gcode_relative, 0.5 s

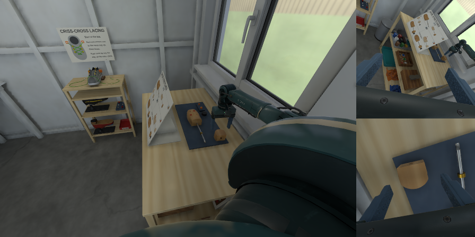R 385 -588 849, -9 6 -99, 52 85 0, 84. L 477 354 1134, 41 -85 -33, -74 -52 43, 110. Base. Head -39 39. Camera 96 -54 1363, 60 -49 -63, -63 -78 0

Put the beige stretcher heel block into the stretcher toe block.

T1 G91 G1 X-14.8 Y4.5 Z-52.4 A-0.4 B0.3 C0.6 S73.0
